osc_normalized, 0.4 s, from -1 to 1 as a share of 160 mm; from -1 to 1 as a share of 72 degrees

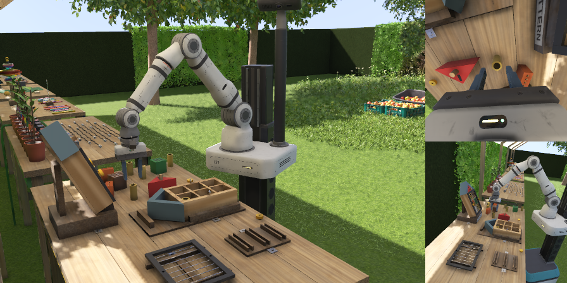R 566 -169 99, -1 0 -100, 84 -55 -1, 45. Base. Camera 1599 877 594, -81 -53 -25, -54 84 -2

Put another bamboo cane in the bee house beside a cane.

[0.004, -0.014, -0.108, 0.000, 0.000, 0.000, 0.18, 0.000, 0.000, 0.000]
